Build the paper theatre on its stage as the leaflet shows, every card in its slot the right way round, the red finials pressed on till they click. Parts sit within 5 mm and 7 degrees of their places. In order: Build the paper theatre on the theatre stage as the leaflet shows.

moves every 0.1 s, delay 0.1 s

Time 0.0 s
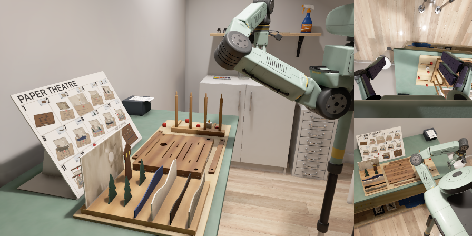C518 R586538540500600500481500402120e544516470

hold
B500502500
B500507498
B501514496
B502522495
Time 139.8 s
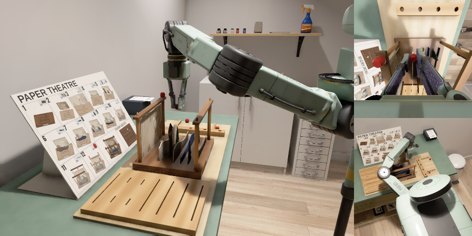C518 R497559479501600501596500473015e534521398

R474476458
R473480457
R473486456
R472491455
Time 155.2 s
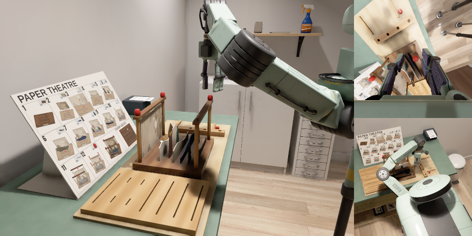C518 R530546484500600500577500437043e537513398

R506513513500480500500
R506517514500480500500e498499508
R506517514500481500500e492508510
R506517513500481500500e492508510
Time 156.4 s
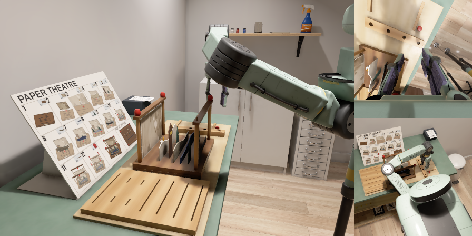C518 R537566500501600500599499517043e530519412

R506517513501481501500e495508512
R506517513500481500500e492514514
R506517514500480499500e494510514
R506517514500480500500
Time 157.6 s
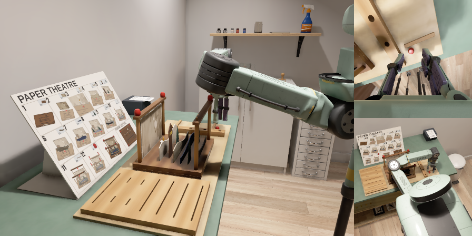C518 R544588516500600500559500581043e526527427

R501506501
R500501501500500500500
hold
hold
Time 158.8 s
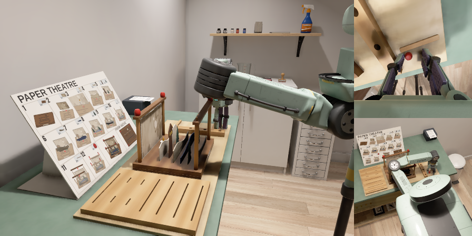C518 R544595516500600500558500581043e525531428

hold
R500500500500500500467
hold
hold
hold
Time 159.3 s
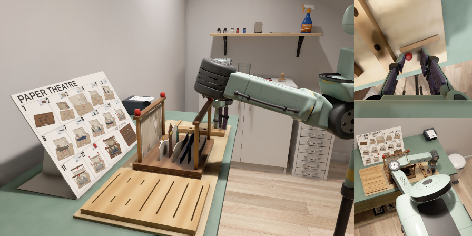C518 R544595516500600500558500581030e525531428

hold
hold
hold
hold
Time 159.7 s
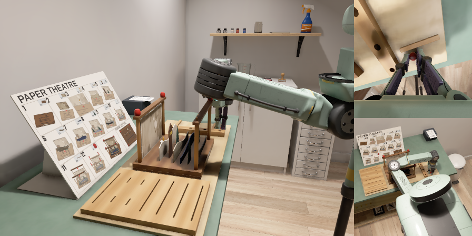C518 R544595516500600500558500581016e525531428

R500494500
R500483499
R501474494500502500500
R502471484500505500500
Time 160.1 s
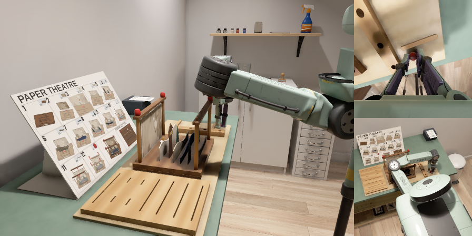C518 R544589515500600500559500581016e526528426

R503473471499508500500
R502475458499512499500
R500476451499514499500
R497477448500515499500
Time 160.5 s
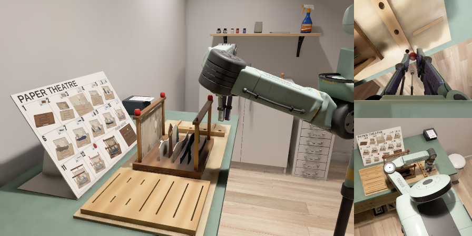C518 R545578500500600501571500571016e528525411

R495477449499515500500e509508451
R492477449499515500500
R489478449499515500500
R487478450499515499500e524497453
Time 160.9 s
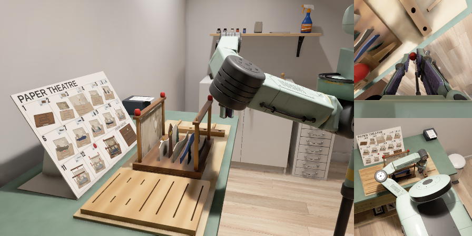C518 R542569478499600501584500554016e534529390

R485477451499515499500e528493455
R484476451499515500500e532490457
R481477451499515500500e534489460
R479477451499516500500e536488464
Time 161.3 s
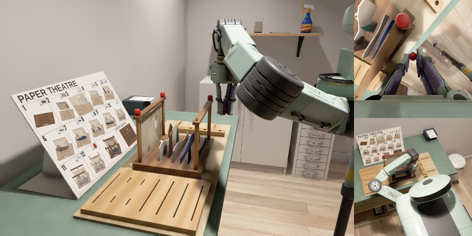C518 R536559458500600501594500534016e547525372

R478478453499516500500e534489471
R475478454499515500500e533489475
R472481455499515500500e528491480
R468485454500516500500e527491484
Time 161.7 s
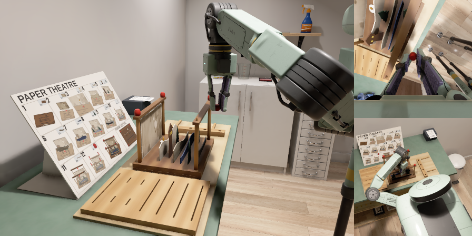C518 R527550438500600501599500513016e561521361

R468489458500515500500e518497488
R470492465499513500500e512496494
R475498475499510501500e508495497
R483505484499507501500e505499497
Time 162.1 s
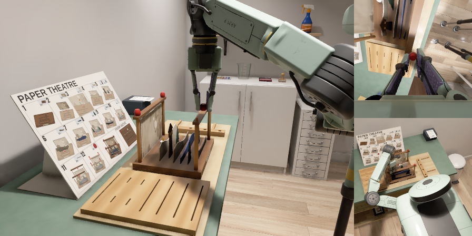C518 R515547423501600501600499494016e567520358

R491507492
hold
R499502500
hold
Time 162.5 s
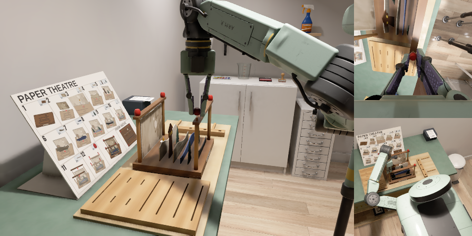C518 R513549421500600500600500491016e567520357

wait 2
R500503501500501500500
R500507501
R500509500
R500509500
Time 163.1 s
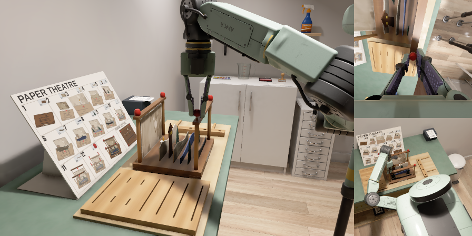C518 R513551422500600500599500490016e567522357

R500508500
R500507500
hold
hold
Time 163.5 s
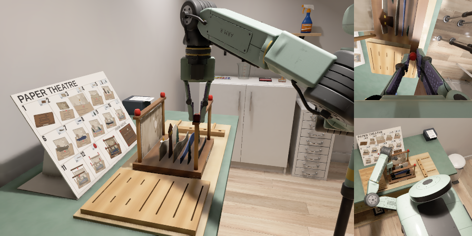C518 R513553422500600500600500490017e567523356

hold
R500502500
R500500500
R500498500
R500496500
hold
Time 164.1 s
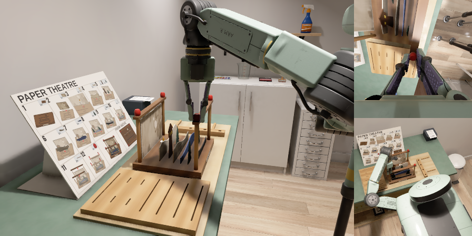C518 R513552422500600500600500490016e567522356

hold
hold
R500501499
R500502499
R500503500
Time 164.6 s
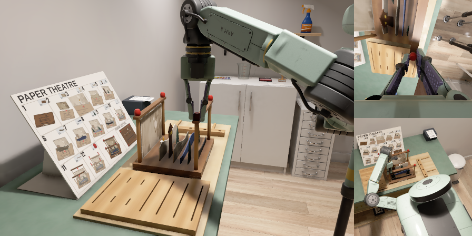C518 R513552421500600500600500490016e567522356

hold
R500501500
hold
hold
R500500500500500500534
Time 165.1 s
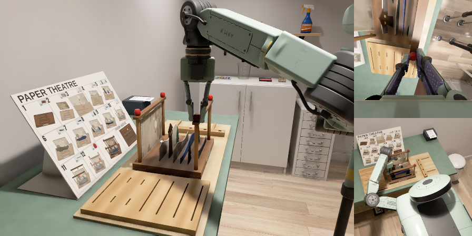C518 R513553421500600500600500490016e567523356

hold
hold
hold
hold
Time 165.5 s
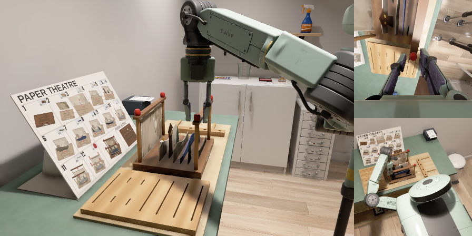C518 R513553421500600500600500490041e567523356

hold
hold
hold
R500495500
R500486500
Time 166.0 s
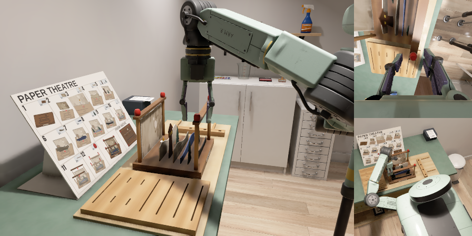C518 R513553421500600500600500490051e567522356

R501476500
R502468500
R508469500
R517477499
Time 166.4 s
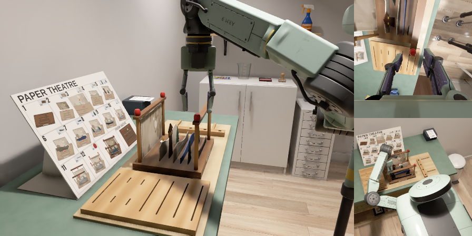C518 R513542421500600500600500490051e568517359

R530489497
R541498496
R546502496
R544503497e527502485
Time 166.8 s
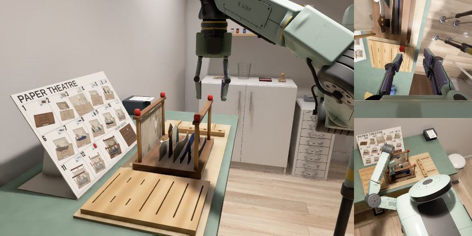C518 R527538420499600500600501490051e576517354

R536503498e523501489
R525502498
R514501499
R506501499
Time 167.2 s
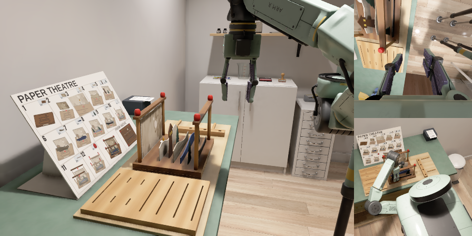C518 R540539420499600500599501490051e584517351

hold
hold
hold
hold
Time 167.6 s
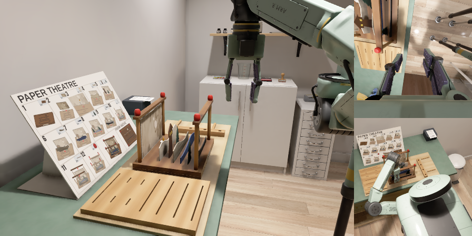C518 R541539420500600500600500490051e584517350

hold
hold
hold
hold
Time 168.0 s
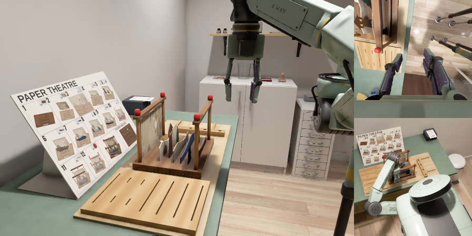C518 R541539420500600500600500490051e584517350

hold
hold
hold
hold
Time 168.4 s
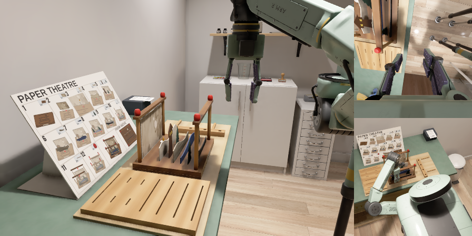C518 R541539420500600500600500490051e584517350

done
